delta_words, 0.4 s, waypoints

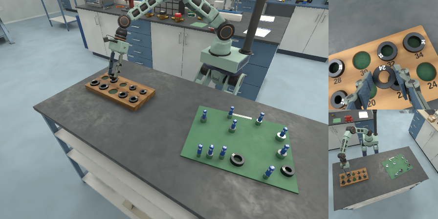R -300 515 929, -29 88 -38, -80 -1 60, 45. Base. Camera 617, 0 65 76, 100 1 0

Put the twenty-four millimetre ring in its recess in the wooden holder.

R left 68 down 7 away 55 cw 1 close 10
